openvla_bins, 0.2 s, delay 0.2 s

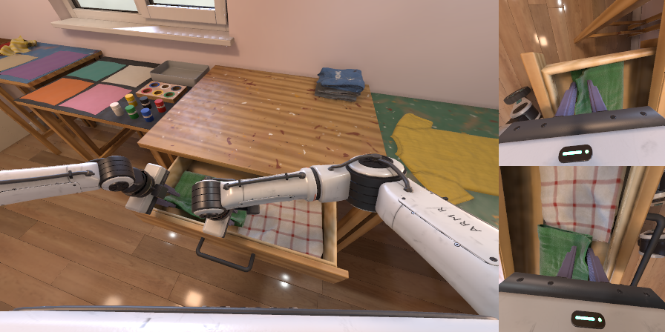R -57 165 587, 9 40 91, -27 89 -36, 27. L -264 117 625, 9 39 92, 27 -90 36, 27. Base. Camera 1305, 0 -63 -77

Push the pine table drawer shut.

128 121 118 124 126 129 55 128 122 118 125 128 128 55 128 128 128
